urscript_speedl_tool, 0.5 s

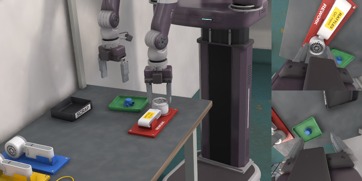R -128 632 1613, 1 100 0, -80 1 60, 94. L 36 685 1491, 0 100 -1, -99 0 14, 58. Base. Camera 750, -3 40 92, 100 7 0

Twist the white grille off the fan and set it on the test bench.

speedl(in_tool([0.000, 0.000, 0.000, 0.00, 0.00, 0.00]), a=5) # right
rq_move(0) # right
speedl(in_tool([0.001, 0.000, 0.000, 0.00, 0.00, -2.10]), a=5) # left
rq_move(124) # left
set_base([0.000, 0.000, 0.000])
